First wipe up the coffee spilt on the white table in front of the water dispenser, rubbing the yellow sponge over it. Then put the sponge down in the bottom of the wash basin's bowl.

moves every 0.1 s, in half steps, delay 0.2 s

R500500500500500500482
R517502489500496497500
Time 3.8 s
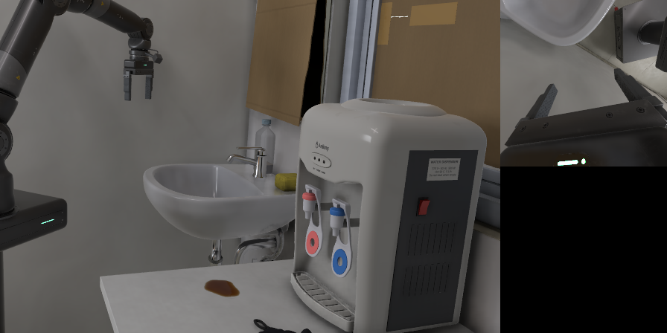C511 R406542714500600500461500408110e361468626

R542506472499490493500
R565510457499486488500
R582514449497484487500
R590516443498482484500
R593516440499480483500
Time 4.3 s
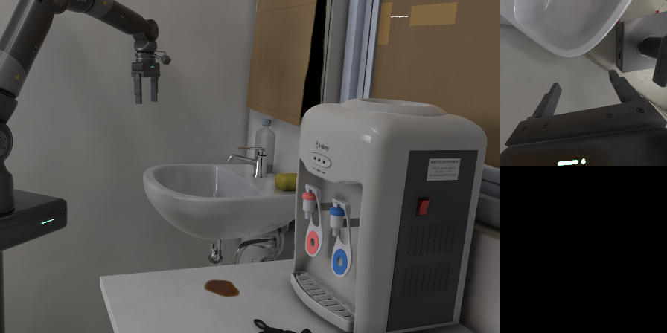C511 R417544707506600499468501405092e362467623

R594514442499480483500
R593514443501482484500
R590514443501482484500
R591514442502480483500
R593516443502480483500
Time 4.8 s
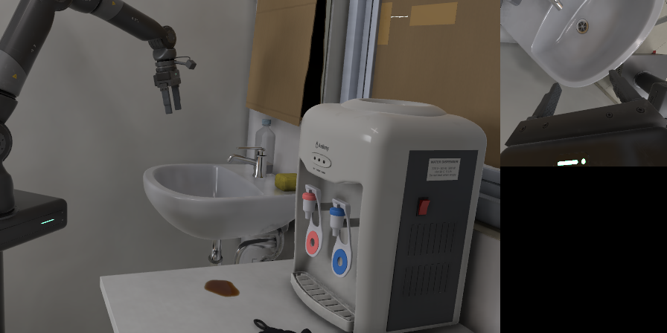C511 R442548691521598501486504401092e366466617

R591516444502482483500
R591514444503482485500
R591514444505482484500
R591514444505482484500
R591512444505482484500
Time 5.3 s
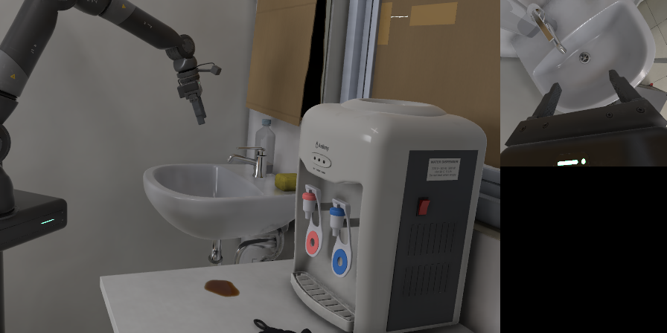C511 R469553674536593510508507401092e373466610

R592514446506482485500
R592516449506482485500
R594522455506482485500
R595526462506484488500
R596532474507488489500
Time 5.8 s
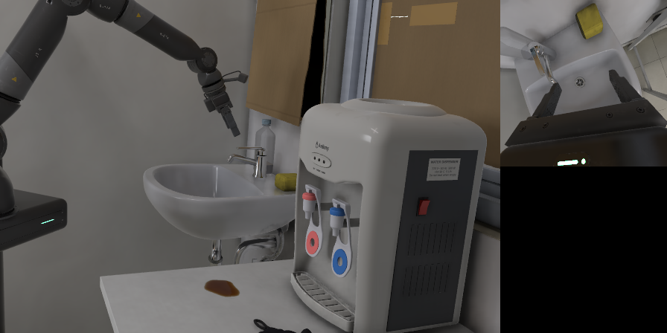C511 R492557661545587520524510403092e383469605

R596538486505488491500
R594544500504490492500
R590548511504494495500
R576544520503496498500
R556538523
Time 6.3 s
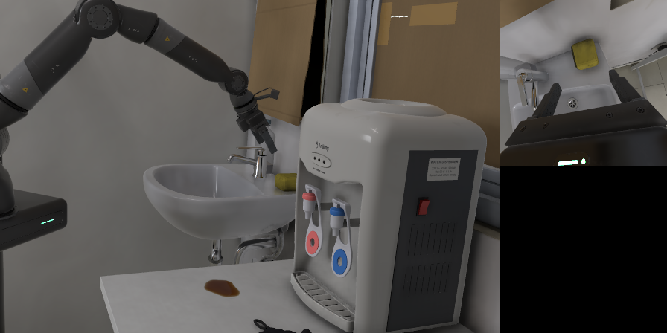C511 R518567657549582529536512407092e403481599

R533524517
hold
R502500503
hold
hold
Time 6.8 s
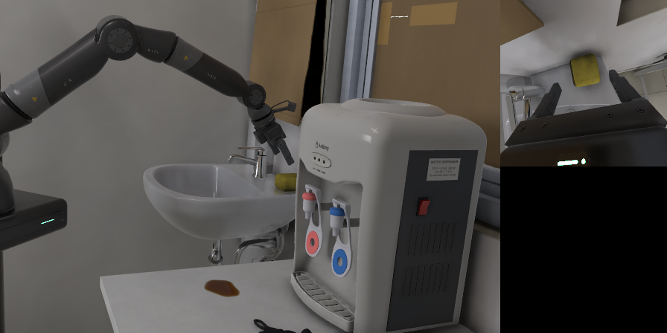C511 R529574660549582531537512408092e415493602

R501516504
R506542511
R513564517
R526572523
R530566522500498497500
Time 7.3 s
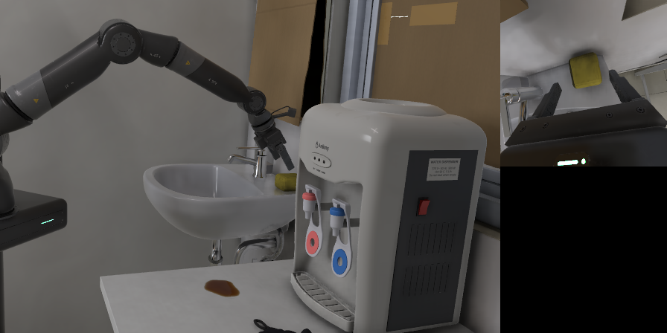C511 R530581662549582531537512408092e416495603

R528552519500498497497
R520532512
R511518507
R505506504500500500497
R501502502
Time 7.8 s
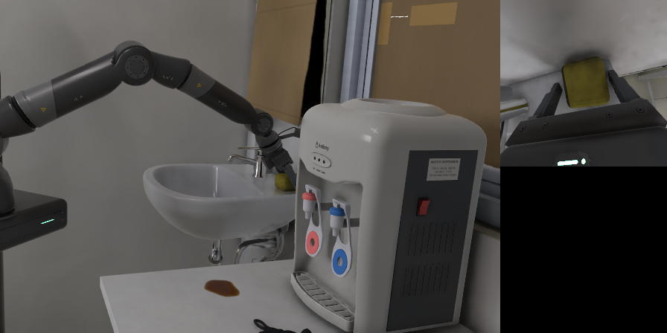C511 R537595667549581531538512408089e424509608

R500498500500500500497
hold
R500500500500502500497
hold
R500498500500500500497
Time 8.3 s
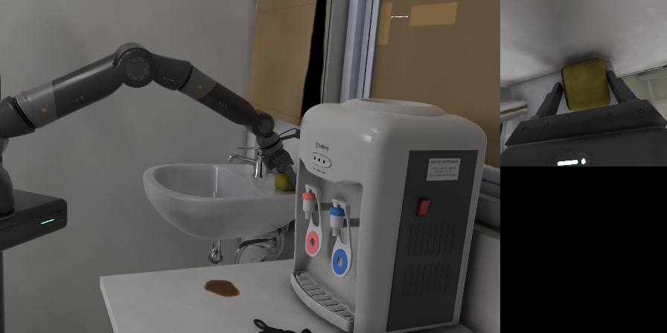C511 R537595667549581531538512408080e424509608

hold
R500498500500500500497
R500500500
R500500500500500500497
hold
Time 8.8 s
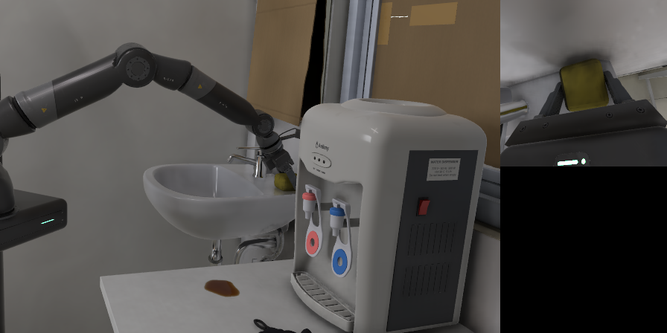C511 R537595667549581531538512408075e424509608

R500500500500500500497
R495486496
R489464493500500500497
R477446477
R463440455500500500497
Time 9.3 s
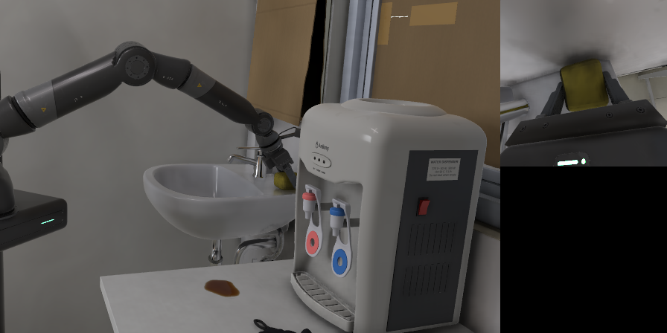C511 R536593667549581531538512408068e424508608

R451444434
R441460421501502502497
R442476409501508502500
R444486405498512501497
R447494399498516501500
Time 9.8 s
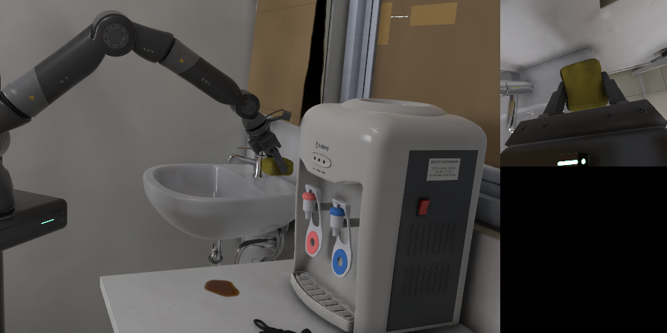C511 R524580651550581530536513408064e414490597

R452502396500520500497
R455506393500522500500
R455506396500522503497
R455506396500522503500
R456508395500522500497
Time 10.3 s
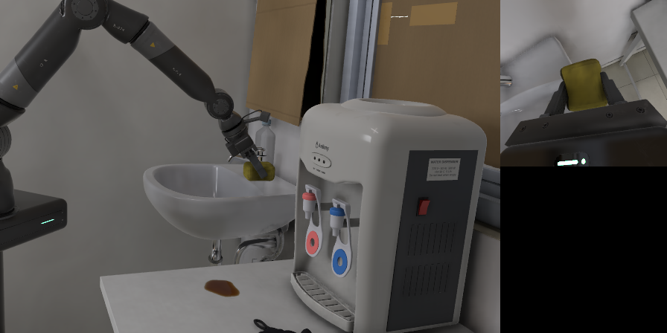C511 R510579623555581521519512403059e400476587

R458508393500522500500
R458510393498520501497
R459512392498520501500
R464512391500520500497
R467516392500520500500
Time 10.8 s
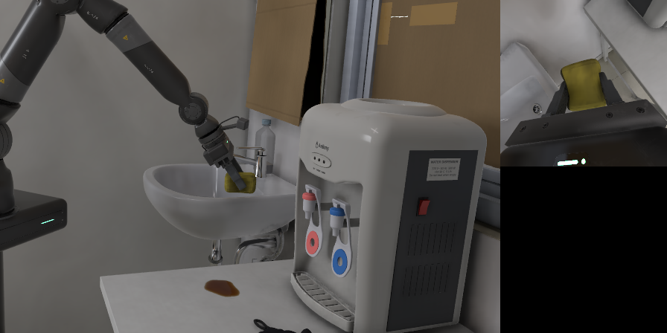C511 R497582591558581509497512401056e387468578

R468518391500518500497
R471518391498516501500
R474520388498516501497
R479524392500516500500
R482524392500514500500
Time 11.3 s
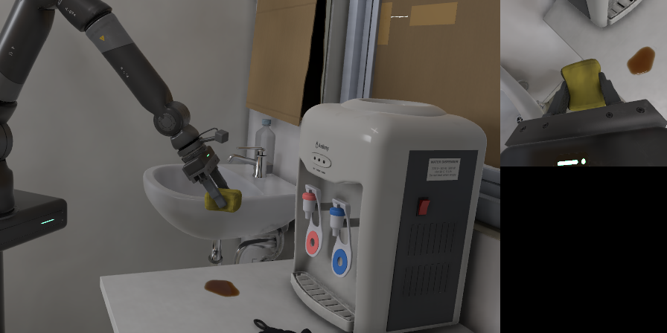C511 R489586564558581499482512402053e384467569

R485522405500512500500
R491518423500510500497
R495512451
hold
R499500496
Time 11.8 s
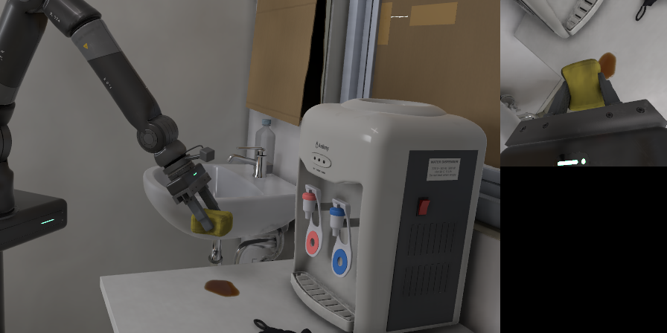C511 R485592538558581493471512405052e384471553

R500498500500500500497
hold
R500500500500500500497
R513510490
R532526473500500500497
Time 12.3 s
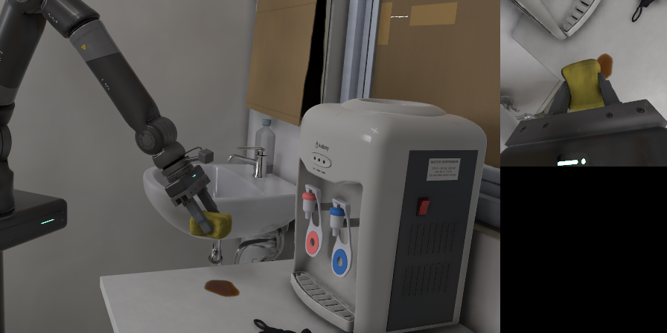C511 R485592538558581493471512405050e383471553

R550540456
R562550447500500500497
R569554442
R569556442500500500497
R558558450
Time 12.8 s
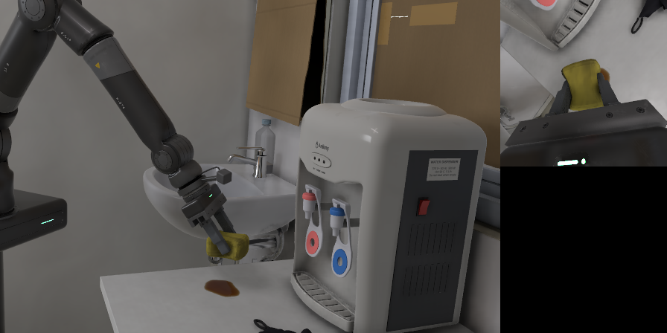C511 R497602528557582493471512405048e393479545

R539562465499500498497
R517554487
R496540508499502498497
R479524529
R468510540500500500500
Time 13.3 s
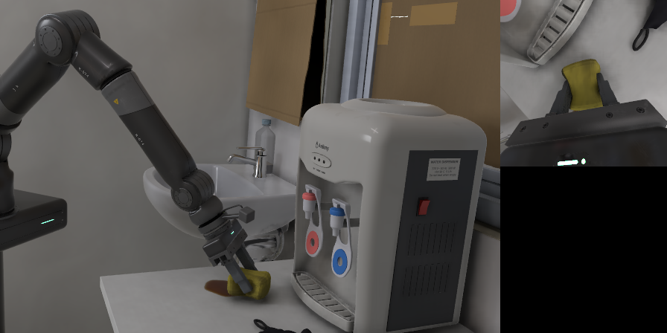C511 R507618519558581493471512405046e406496535

R461506548
R460504549
R460504549
R461504551
R459504545
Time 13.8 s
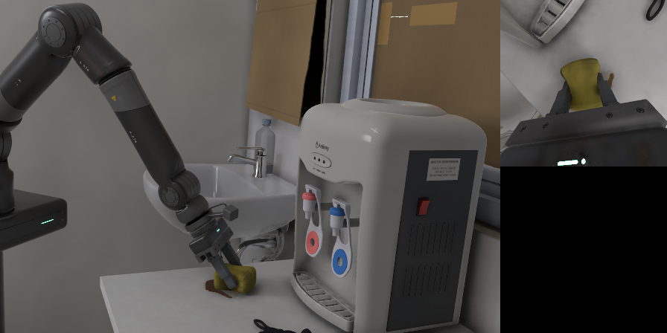C511 R499619529558581492471512405046e405492541

R455504533
R461502508
R477504477
R497504457
R518502451
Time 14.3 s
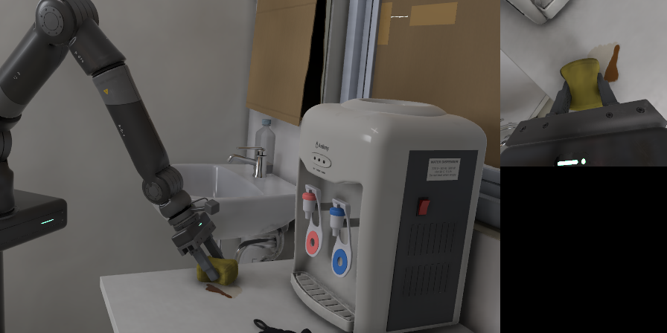C511 R489619535558581493471512405046e401486544

R532502450
R538502451
R538502451
R538502451
R522504453
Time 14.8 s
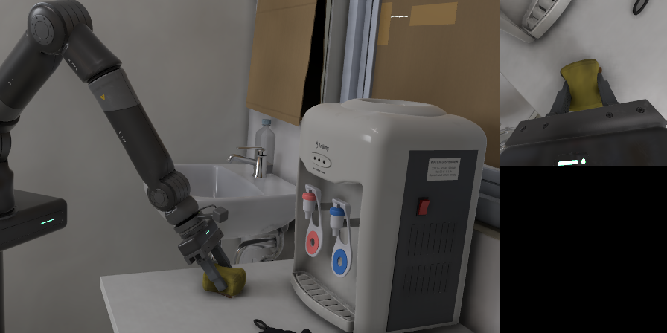C511 R495619524558581493471512405046e401491537

R496502455
R475502474
R461504505
R456504532
R458504543
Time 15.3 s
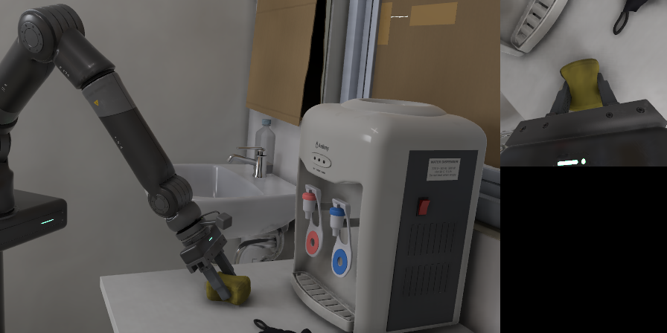C511 R496619515558581493471512405046e399494529

R460502549
R460502549
R460504549
R460502549
R469482545
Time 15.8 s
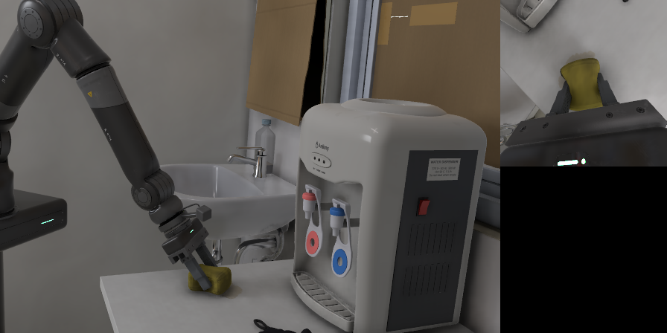C511 R484619527558581492471512405046e397487537

R482452532
R502426532501500502497
R519414541
R529412551
R533416553
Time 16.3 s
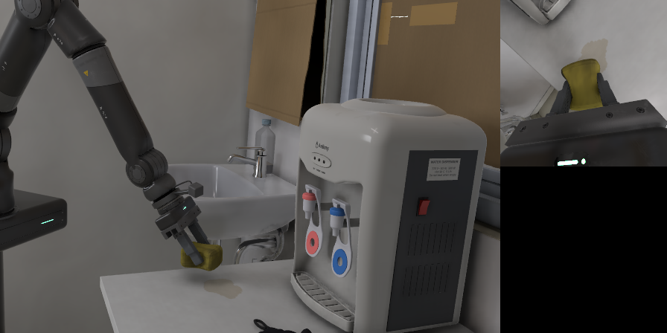C511 R481608537558581493471512405046e391478545

R531426547
R525440539500500500497
R517462525
R506484511
hold
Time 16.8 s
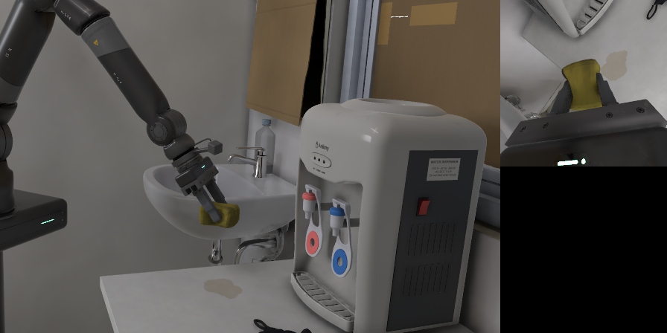C511 R489588549558581493471512405045e386469563

R500500500500500500497
hold
R497498515500492500500
R491498540500482500500
R485496562500474500500
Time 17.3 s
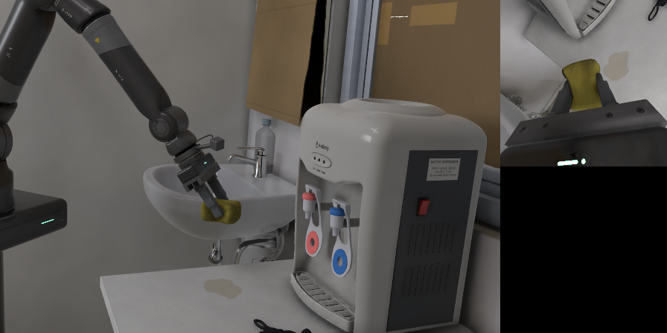C511 R489587550557582493471512405044e385468565

R482494578500466503500
R479494584500462503500
R477496588501462502500
R477496588501464502500
R479494587500462503500
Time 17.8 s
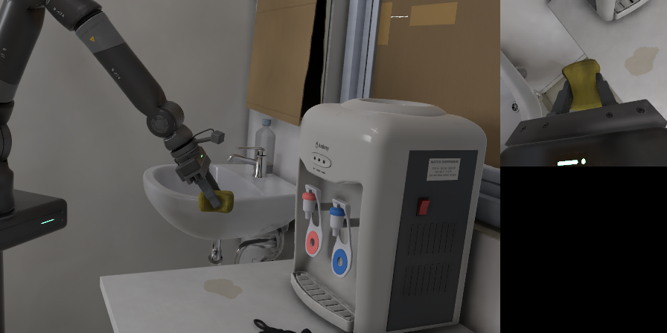C511 R484586572555582512503512401044e380467558

R477496588501462504500
R479496587501462504500
R479496590500462503500
R478496593500462503500e514506499
R478496596500464503500
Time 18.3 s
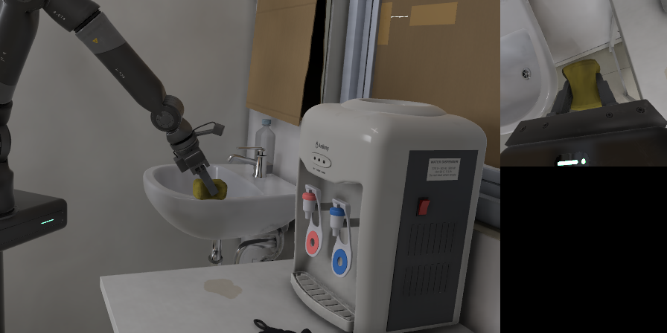C511 R478585596546584529537512408044e381469554

R480498599500464503500
R480498602498462501500
R481500606498462501500
R482502610500464503500
R485502611500466503500
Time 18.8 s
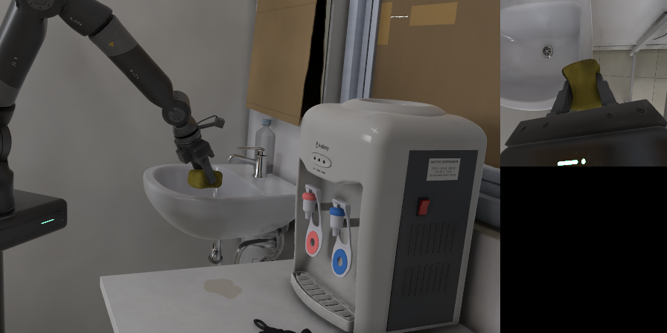C511 R473584620533585541564512424044e386471556

R486504612500468500500
R489506613500468500500
R490512611498470501500
R491522609498472501500
R491538603498476501500
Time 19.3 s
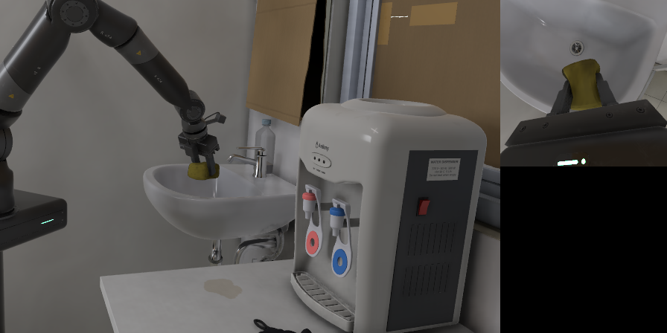C511 R470586651517586548585512448044e399477564

R494554593500478500500
R494570581500482500500
R495584565500488500500
R496594551500492500500
R498602537
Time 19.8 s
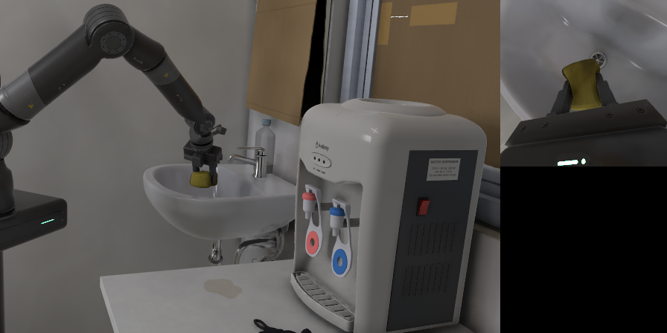C511 R468600677506587549593513467044e415490579

R500600523
R498594514
R501578507
R501558502499500498500
R499534498
